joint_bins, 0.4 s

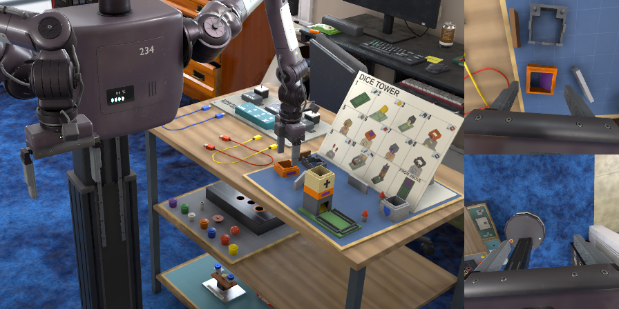R joints -14 132 36 128 -73 41 153, 367 -248 1211, 0 0 -100, 0 -100 0, 110. L joints 45 123 -127 106 -12 8 -29, -13 568 869, 0 -1 -100, 99 -13 0, 78. Torso joints 828. Base. Camera 1440 -571 1861, -74 48 -48, 53 85 2

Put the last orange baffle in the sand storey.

128 128 128 128 128 128 128 255 131 122 122 124 132 127 129 181 128 128 128 128
